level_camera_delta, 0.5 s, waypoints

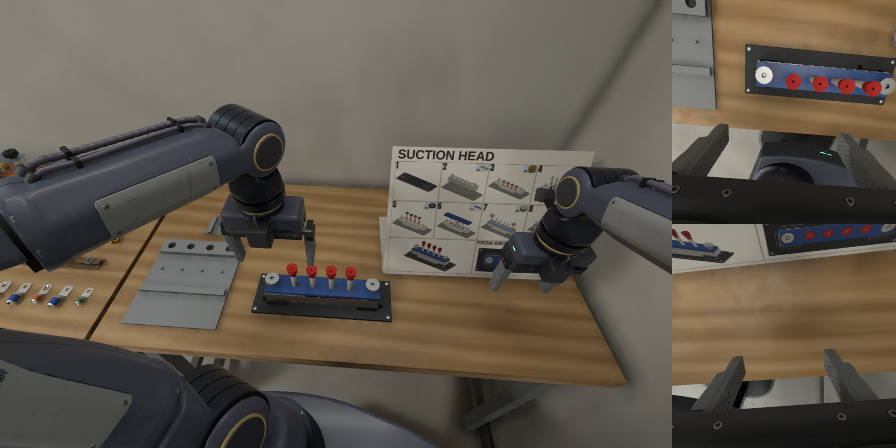R 338 491 295, 0 100 0, 100 0 -6, 79. L -103 421 309, 0 100 1, 100 0 -7, 110. Base. Camera 632, 0 74 67, 100 0 0

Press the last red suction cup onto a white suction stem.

done
